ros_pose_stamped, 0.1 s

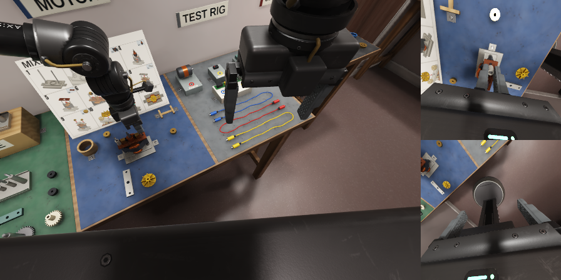R 298 -108 404, 0 0 -100, 0 -100 0, 110. L 492 214 123, 1 -3 -100, -92 -40 0, 12. Base. Camera 119 -5 622, 52 -4 -85, -7 -100 0
right_pose: {position: {x: 0.2980, y: -0.1078, z: 0.4039}, orientation: {x: -1.000, y: 0.001, z: 0.000, w: 0.000}}
right_gripper: {position: 0.1100}
left_pose: {position: {x: 0.4925, y: 0.2138, z: 0.1229}, orientation: {x: 0.837, y: -0.547, z: 0.012, w: 0.008}}
left_gripper: {position: 0.0120}
base: {forward: 0.0000, left: 0.0000, turn_left: 0.000}

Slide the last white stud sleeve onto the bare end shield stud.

right_pose: {position: {x: 0.2981, y: -0.1077, z: 0.4040}, orientation: {x: -1.000, y: 0.001, z: 0.000, w: 0.000}}
left_pose: {position: {x: 0.4927, y: 0.2134, z: 0.1081}, orientation: {x: 0.837, y: -0.547, z: 0.013, w: 0.007}}
left_gripper: {position: 0.0091}
